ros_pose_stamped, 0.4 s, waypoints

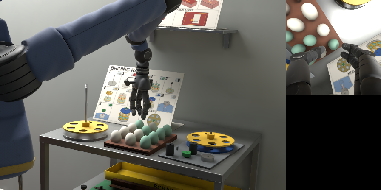R 766 131 900, 0 1 -100, 18 98 1, 49, tips 0 -37 177, 15 35 178, -15 35 178. Base. Camera -305 -1405 1358, 56 80 -20, 82 -57 4
pose: {position: {x: 0.7655, y: 0.1307, z: 0.9004}, orientation: {x: -0.092, y: -0.996, z: -0.005, w: 0.003}}
gripper: {position: 0.0489}
thumb: {thumb_x: 0.0000, thumb_y: -0.0365, thumb_z: 0.1768}
index: {index_x: 0.0152, index_y: 0.0350, index_z: 0.1783}
middle: {middle_x: -0.0152, middle_y: 0.0347, middle_z: 0.1780}
base: {forward: 0.0000, left: 0.0000, turn_left: 0.000}

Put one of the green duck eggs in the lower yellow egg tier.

pose: {position: {x: 0.7636, y: 0.1292, z: 0.8709}, orientation: {x: -0.096, y: -0.995, z: -0.003, w: -0.004}}
thumb: {thumb_x: 0.0000, thumb_y: -0.0366, thumb_z: 0.1768}
index: {index_x: 0.0152, index_y: 0.0351, index_z: 0.1782}
middle: {middle_x: -0.0152, middle_y: 0.0347, middle_z: 0.1779}
base: {forward: 0.0001, left: -0.0001, turn_left: 0.000}
